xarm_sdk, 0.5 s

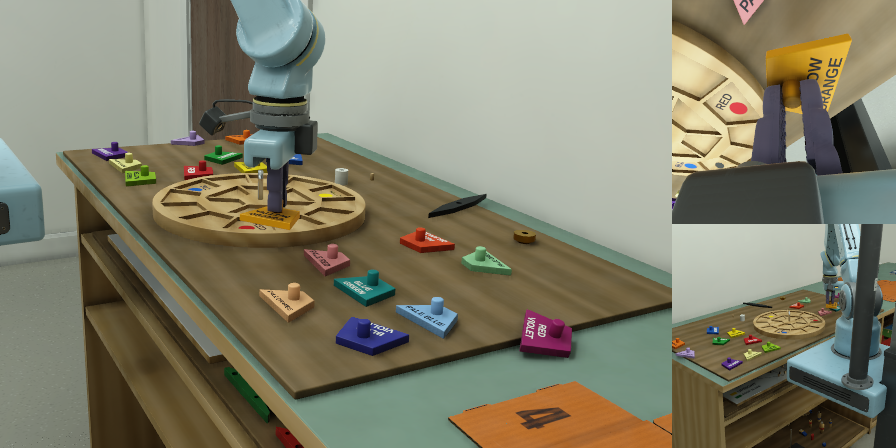R 414 -336 851, 0 -1 -100, -66 -75 0, 11. Base. Camera -7 -1178 1126, 49 82 -31, 86 -50 4
arm.set_servo_cartesian([414.2, -335.6, 851.1, 179.7, -0.2, -41.0])
arm.set_gripper_position(131)
base.move(0.0, 0.0, 0.0)

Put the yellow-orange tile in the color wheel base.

arm.set_servo_cartesian([471.1, -285.3, 855.3, 179.6, -0.1, 0.9])
arm.set_gripper_position(0)
